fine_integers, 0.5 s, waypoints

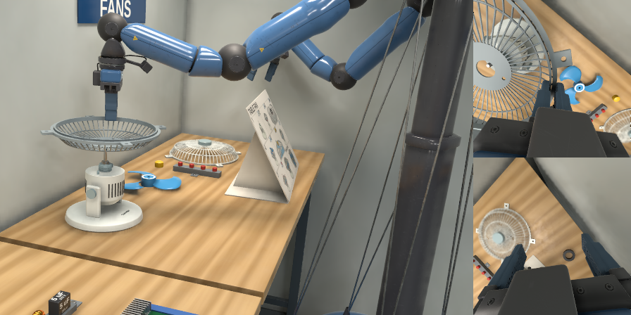R 638 -80 1134, 29 7 -96, 1 -100 -7, 94. L 436 708 1087, 1 0 -100, 81 -59 1, 11. Base. Camera -727 1434 1376, 67 -69 -27, -70 -71 8
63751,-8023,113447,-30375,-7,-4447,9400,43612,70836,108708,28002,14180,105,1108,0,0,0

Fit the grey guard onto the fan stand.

63746,-8052,113444,-30371,-6,-4449,9400,43594,71133,106165,28087,14075,-25,45,-5,-8,-1
